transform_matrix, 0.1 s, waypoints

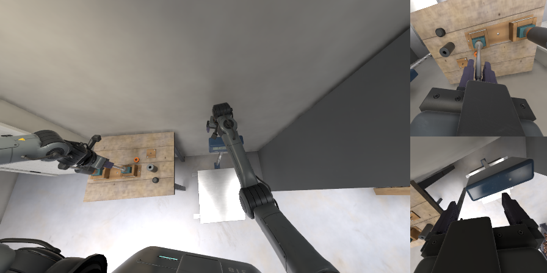R 552 -12 203, 0 0 -100, 0 -100 0, 94. L 278 493 250, 0 0 -100, 19 98 0, 22. Base. Camera 215 8 966, 36 5 -93, 15 -99 0
right matrix: 1.000 0.000 0.000 0.552 0.000 -1.000 0.000 -0.012 0.000 0.000 -1.000 0.203; gripper: 0.094
left matrix: -0.981 0.195 0.002 0.278 0.195 0.981 -0.003 0.493 -0.002 -0.003 -1.000 0.250; gripper: 0.022
base: 0.000 0.000 0.000

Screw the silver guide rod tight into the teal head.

right matrix: 1.000 0.000 0.000 0.552 0.000 -1.000 0.000 -0.013 0.000 0.000 -1.000 0.204
left matrix: -0.860 -0.510 0.001 0.278 -0.510 0.860 0.002 0.493 -0.002 0.001 -1.000 0.249
